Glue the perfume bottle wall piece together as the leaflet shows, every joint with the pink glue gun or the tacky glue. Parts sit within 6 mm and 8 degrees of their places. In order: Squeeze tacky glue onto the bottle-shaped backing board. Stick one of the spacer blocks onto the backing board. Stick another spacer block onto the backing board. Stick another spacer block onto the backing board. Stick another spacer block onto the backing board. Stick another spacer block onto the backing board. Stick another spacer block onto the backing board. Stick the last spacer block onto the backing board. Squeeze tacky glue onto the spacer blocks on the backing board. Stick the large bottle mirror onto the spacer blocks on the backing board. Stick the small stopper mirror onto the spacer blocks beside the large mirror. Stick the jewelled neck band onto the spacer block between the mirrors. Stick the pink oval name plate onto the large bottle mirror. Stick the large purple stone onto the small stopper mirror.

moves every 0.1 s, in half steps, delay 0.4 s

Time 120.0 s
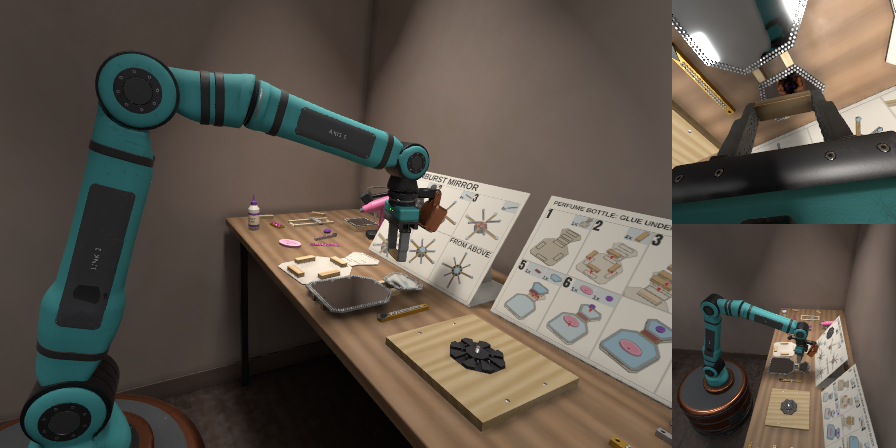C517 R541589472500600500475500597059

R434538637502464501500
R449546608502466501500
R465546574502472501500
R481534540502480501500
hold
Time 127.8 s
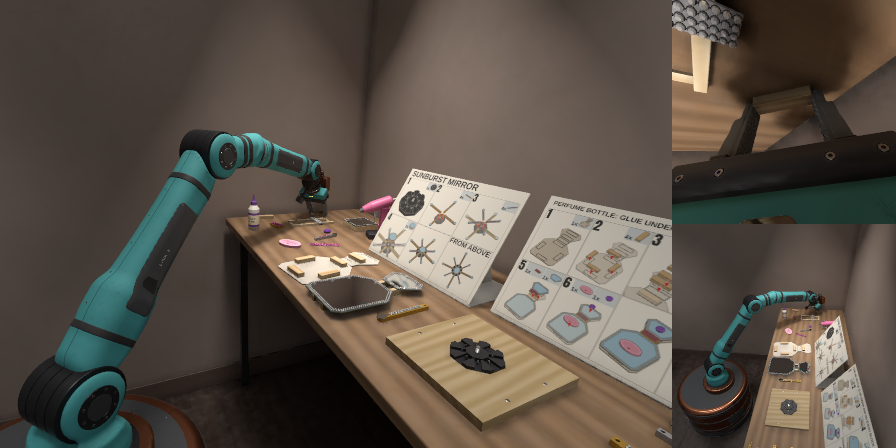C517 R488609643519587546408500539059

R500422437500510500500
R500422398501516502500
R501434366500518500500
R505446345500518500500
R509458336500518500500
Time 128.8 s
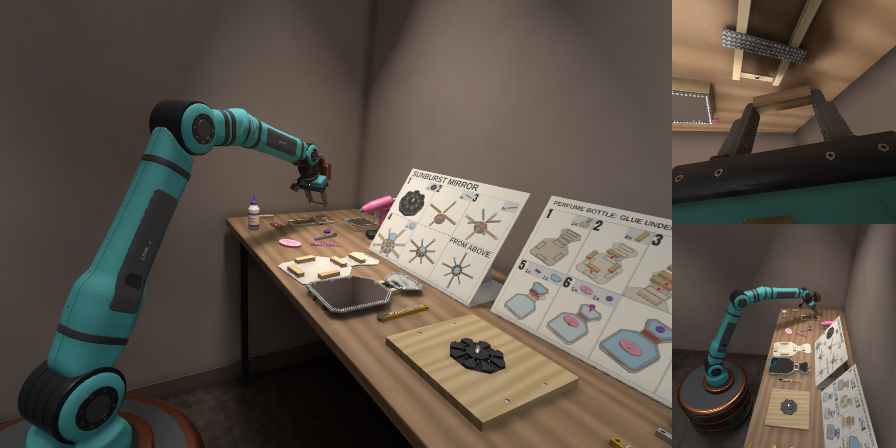C517 R489591612526586544414499551059

R545488336499518498500
R553490337499518498500
R560492341498516501500
R569496343498516501500
R576500348498518501500
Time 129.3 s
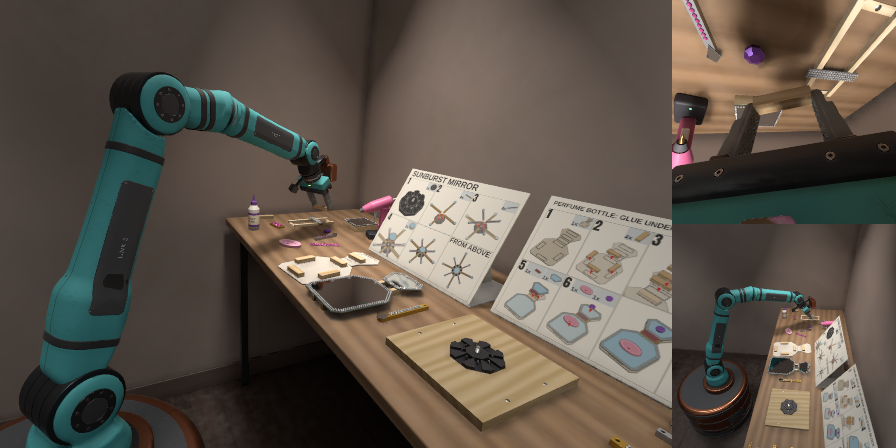C517 R496588579530586540420500560059

R584504350499518498500
R590510356499518499500
R595518359499518499500
R596526367499520499500
R596536376499520499500
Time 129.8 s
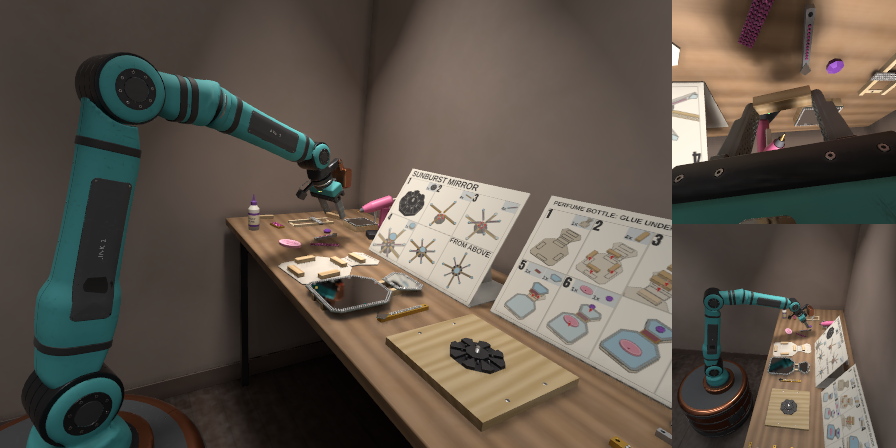C517 R509587549534587537428499569059

R584542398499520499500
R564550425498516499500
R539542455500512500500
hold
hold
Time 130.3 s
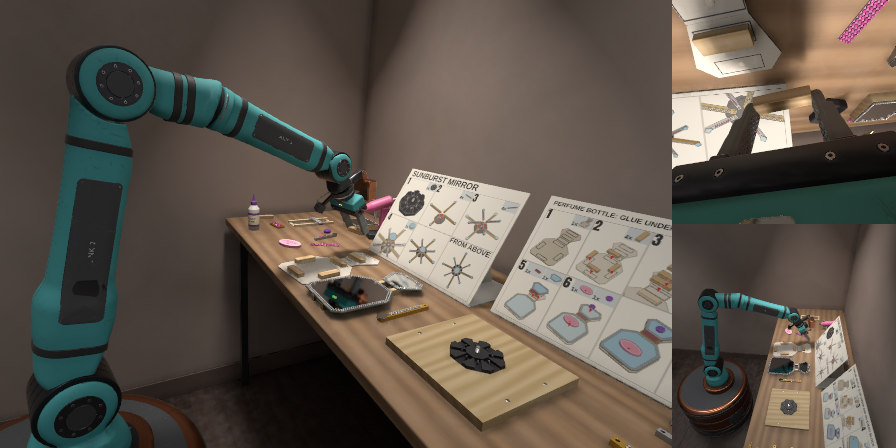C517 R527593524539587532437500578059

R501502496
hold
hold
hold
R500510500
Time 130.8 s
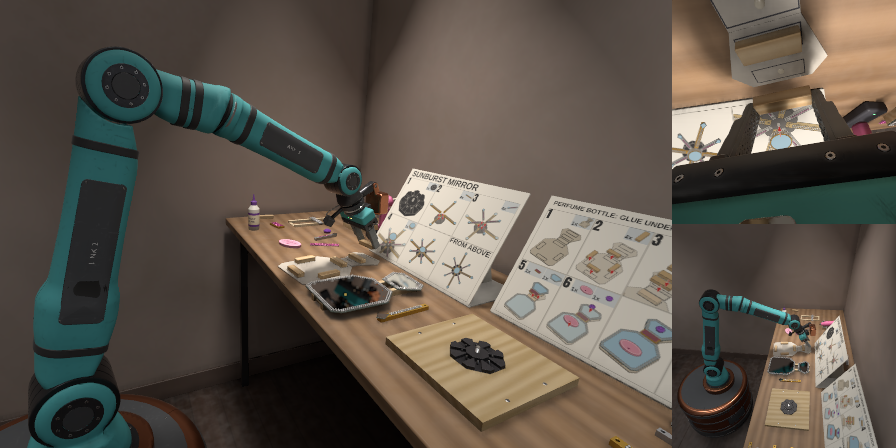C517 R532599518540587530441500581059

R500522500
R500536500
R500542500
R498538499
R498530499
R498518499
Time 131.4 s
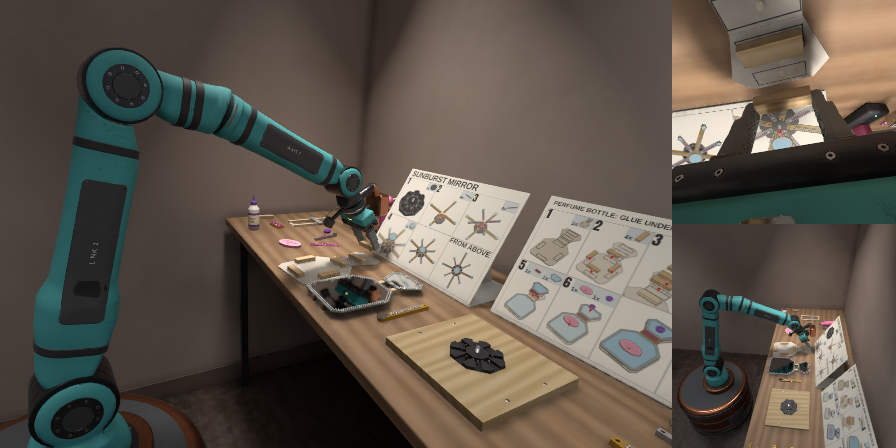C517 R533601518540587530441500581059

R498508499498500499515
hold
hold
R498496499
hold
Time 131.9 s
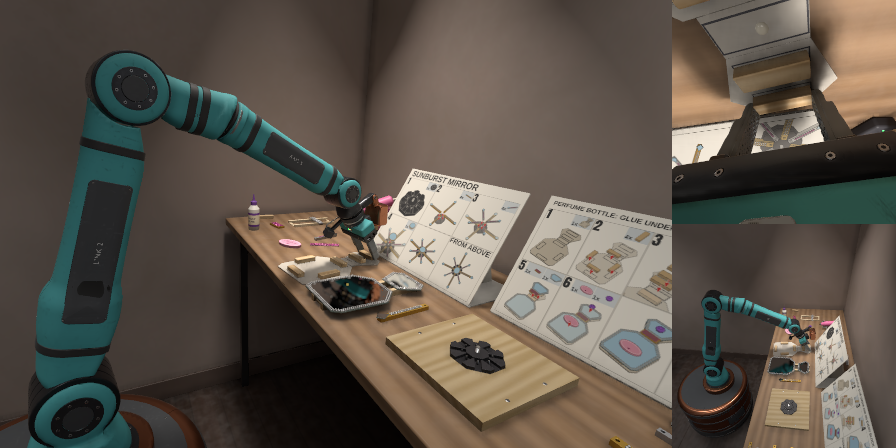C517 R533608518540587530441500581059

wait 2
R498484499
R496466502
R484438515500488500500
R466416533500476500503
R437414565500462500500
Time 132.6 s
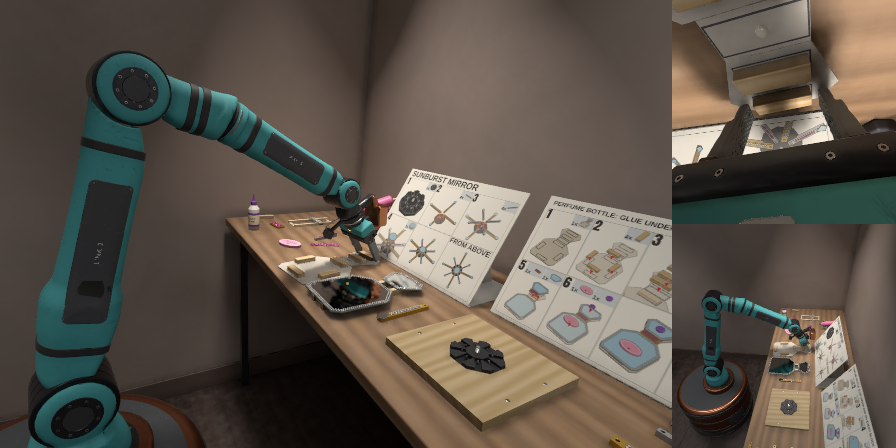C517 R532608518541587529441500581074

R409422594502454501500
R388440617501452501500
R379452625501452501500
R373464629501454502500
R370472629500454500500
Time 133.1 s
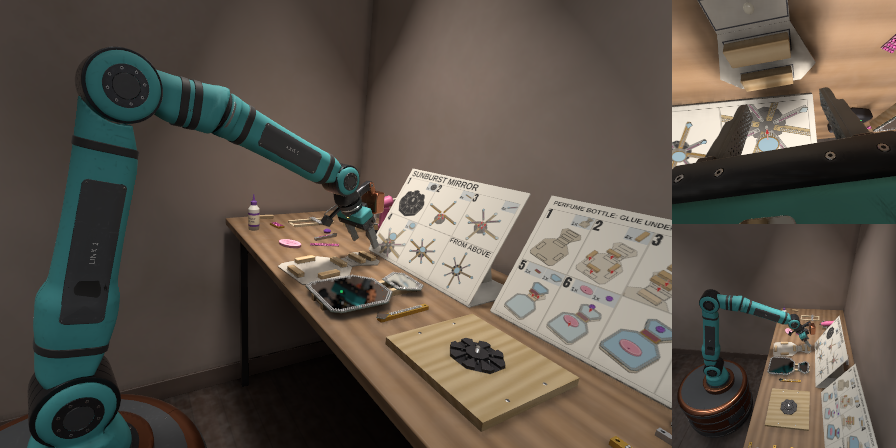C517 R527595524537587534431501573077

R369478631503454501500
R369482632503456501503
R369488631501456502500
R370490632501456502500
R371496630501456502500
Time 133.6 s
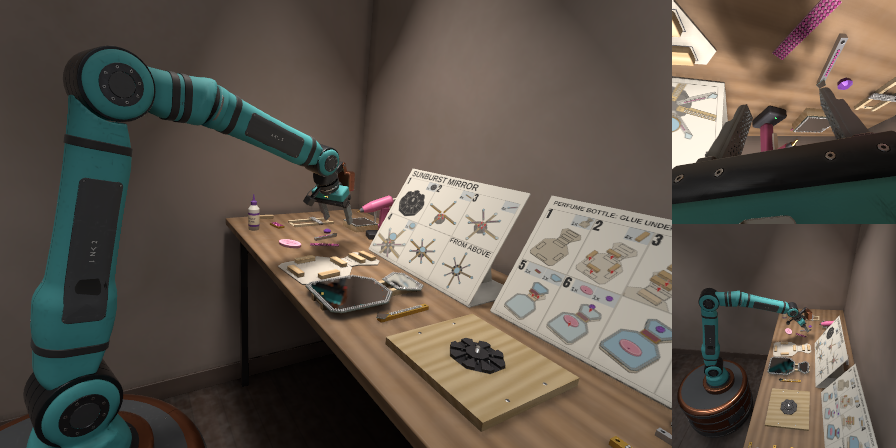C517 R504587549524587543412501548077

R370498631502456501500
R372502627502458501500
R374506625502458502500
R384510614500460502500
R396514602500462502500
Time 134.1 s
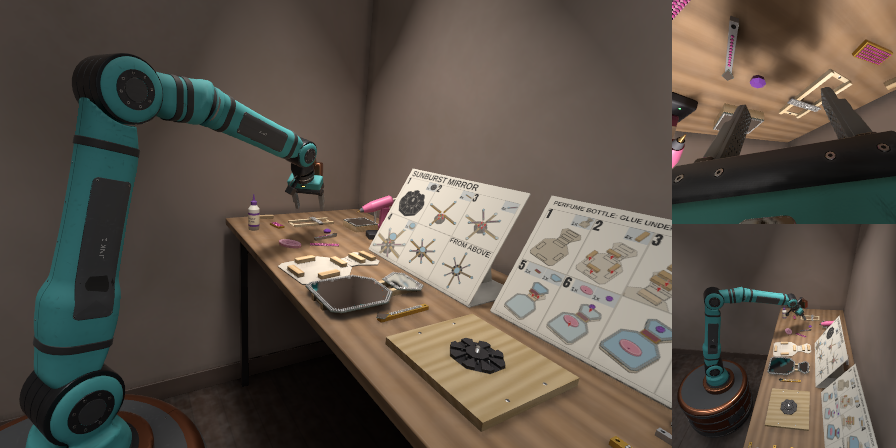C517 R478586575510587548402501520080

R412514584502468502500
R427516571502472502500
R438516558502476500500
R445518553502476500500
R445524550502476500500
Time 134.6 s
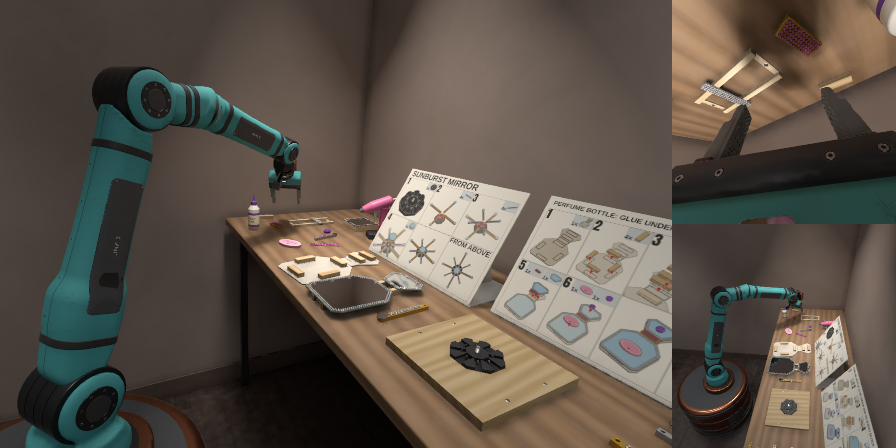C517 R456587598497587549400500493080

R446532548500474502500
R456536539500474502500
R468538529500476500500
R481528515502482501500
hold
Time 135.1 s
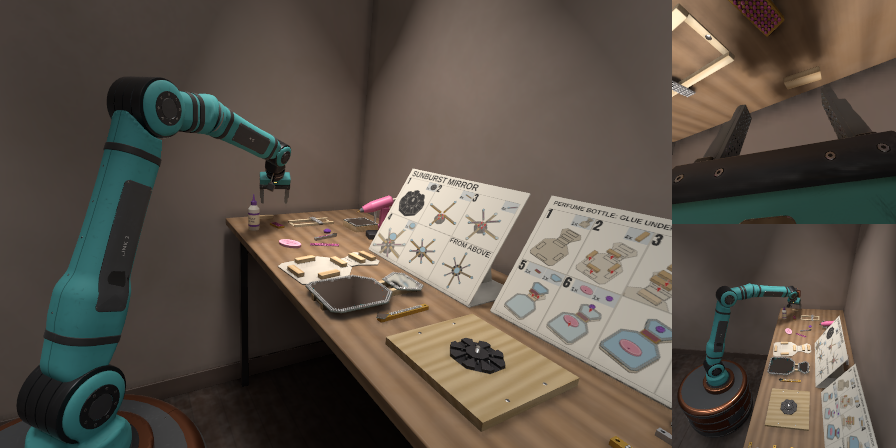C517 R443592610488587549403501476080

hold
hold
hold
R496512505500502500500
R490528513500504500500
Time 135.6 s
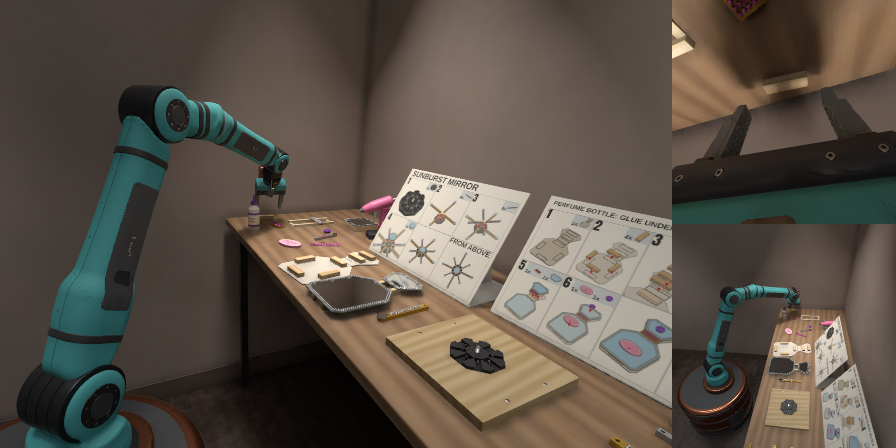C517 R438598615482587547407500463080

R485546522
R485552527500504500500
R487546523
R491534518
hold
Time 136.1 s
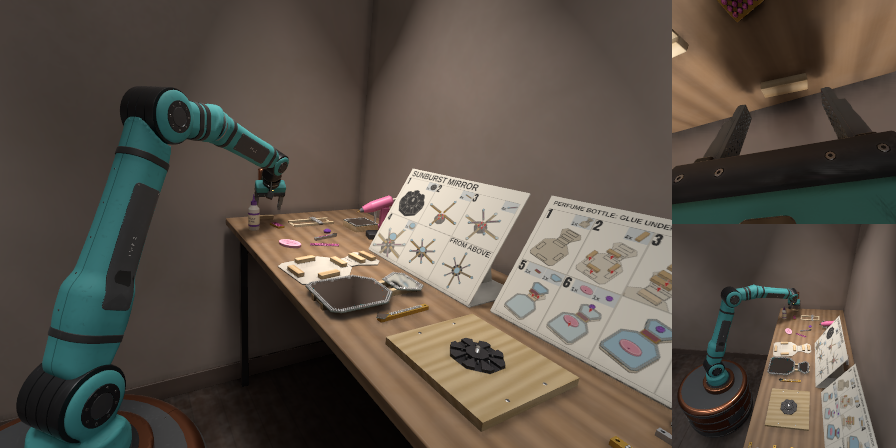C517 R437602617482587547407500464080

R497504503
hold
hold
R501498498500500500460
R501498498500500500460
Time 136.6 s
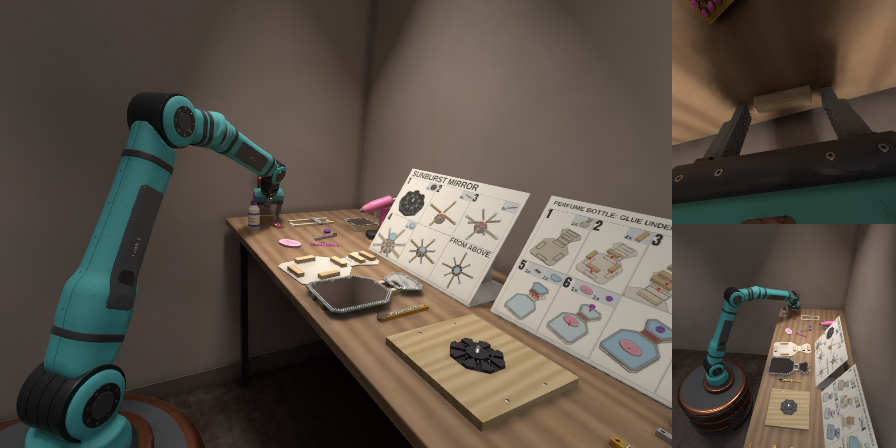C517 R435609620483587547406500465080

R501496498500500500460
R499496497500500500490
R499488497500500500490
R499476497500500500490
R504458495500504500500
R514442490500512500500
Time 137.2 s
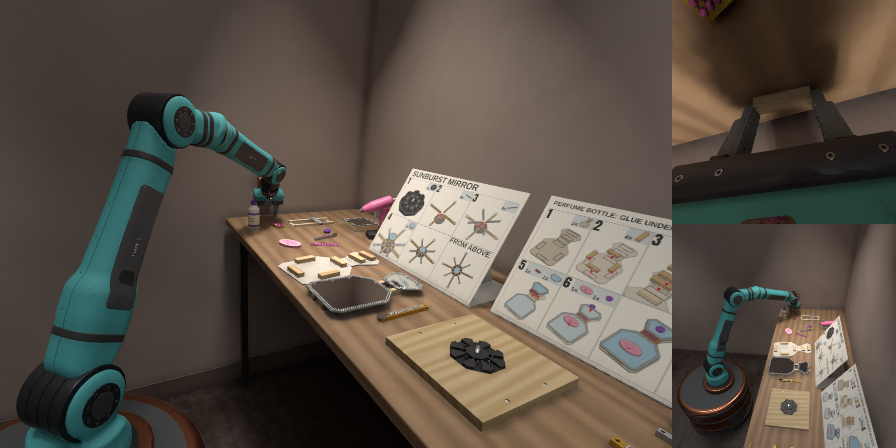C517 R435609620483587547406500465059

R527436484500520500500
R542440476500524500500
R554450469500526500500
R569458461501528498500
R584460448500530498500
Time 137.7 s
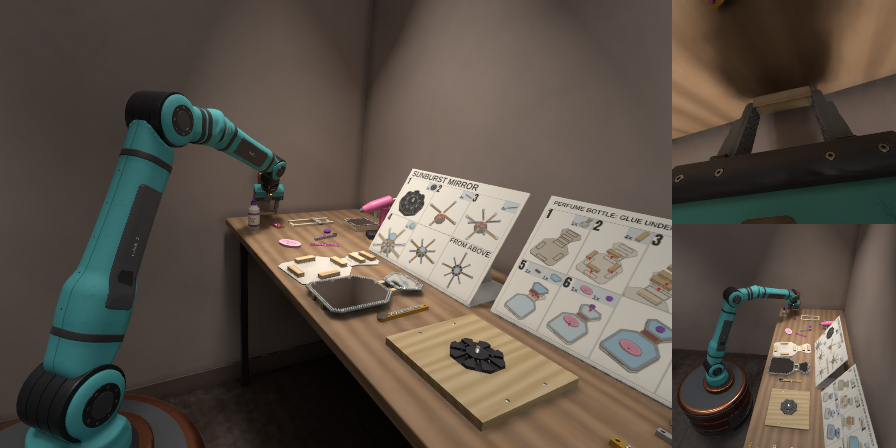C517 R437602619485587547405500470059

R599460434500534498500
R614464417500538500500
R626466399500542500500
R631470386500544500500
R630474376500544498500
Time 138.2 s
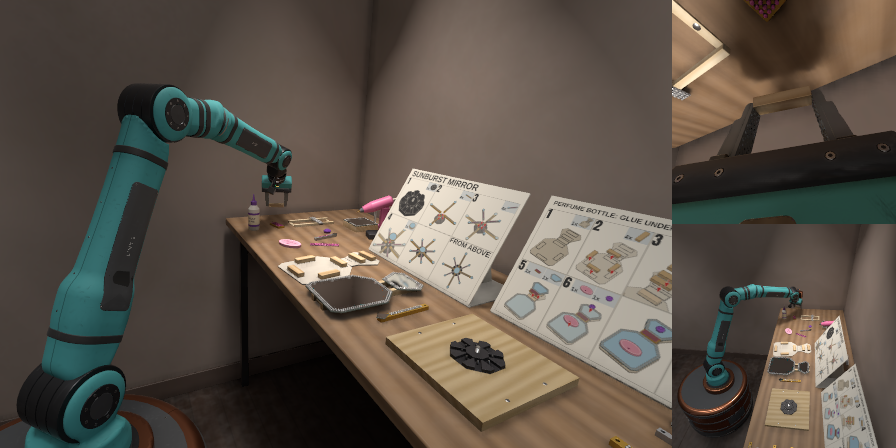C517 R451593612494587549401500489059

R625480367500544498500
R618484359500542498500
R612490352500542498500
R605492345500540498500
R596498340498540499500
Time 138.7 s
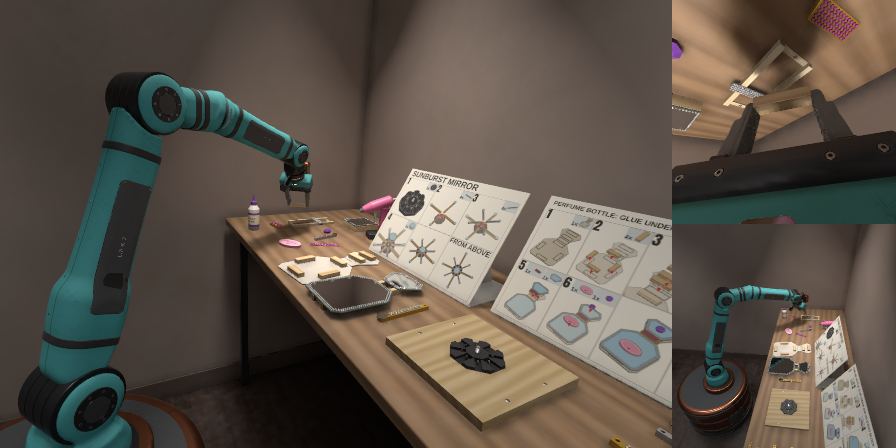C517 R476588590508587549402499517059

R590500336497540499500
R582504333497540499500
R577506332499538498500
R570512329499538498500
R567516327500538500500
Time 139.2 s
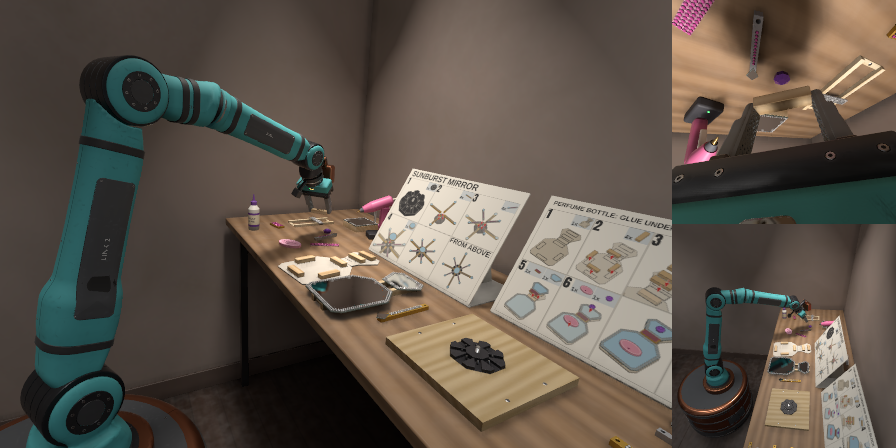C517 R496587561522586545410500544059

R561526329498540501500
R557536335497542500500
R546544357497540500500
R532550392499536499500
R520542431499528499500
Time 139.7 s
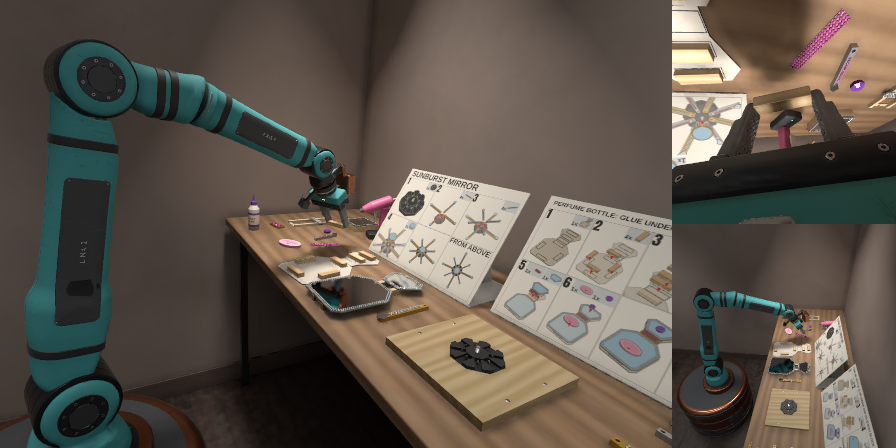C517 R510590528532586539424499565059

hold
R502512484
hold
hold
R498498499
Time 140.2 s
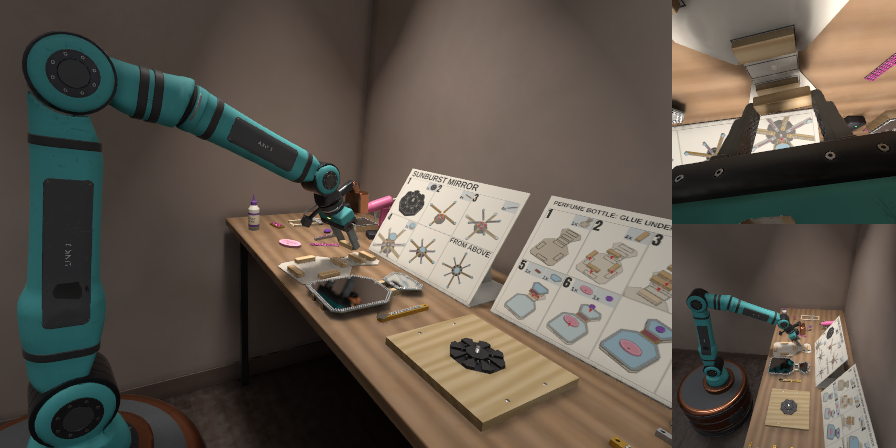C517 R517598508540586530441500580059

hold
R500504500
R498516499
R498530499
R498542499
R498542499
R498536499
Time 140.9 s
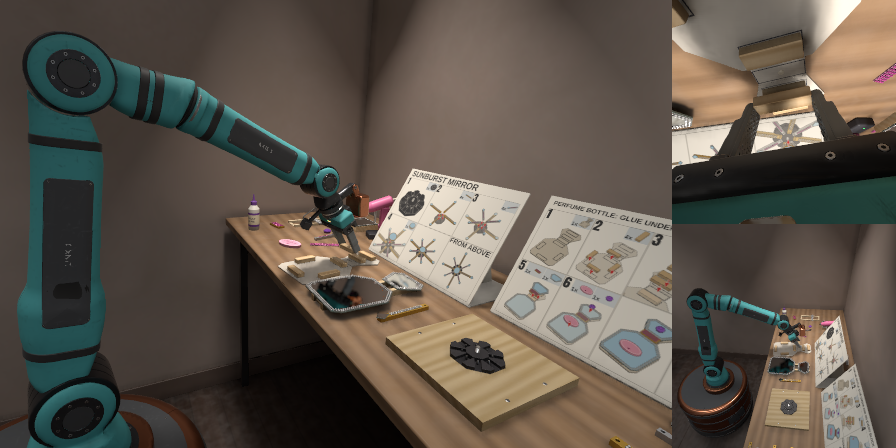C517 R517599507541587529442500581059

R498522499
R498512499
R498504499500500500515
hold
hold
